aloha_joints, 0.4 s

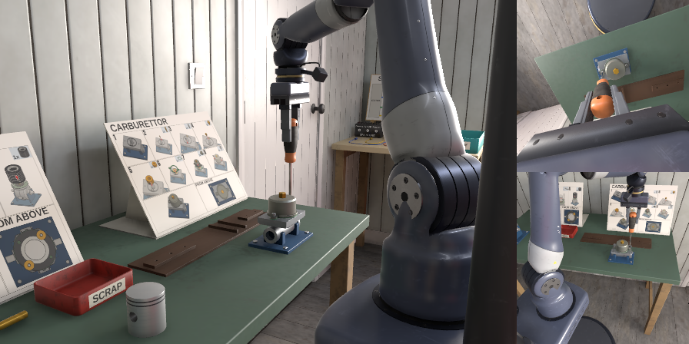R joints 26 26 75 -1 81 143, 466 -198 242, -2 0 -100, -19 98 0, 31. Torso joints 480. Base. Camera -160 664 382, 63 -75 -21, -77 -64 0
[0.449, 0.447, 1.307, -0.011, 1.405, 2.504, 0.29, 0.480, 0.000, 0.000, 0.000]

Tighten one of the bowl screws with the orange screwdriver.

[0.440, 0.430, 1.326, -0.024, 1.384, 1.717, 0.20, 0.480, 0.000, 0.000, 0.000]
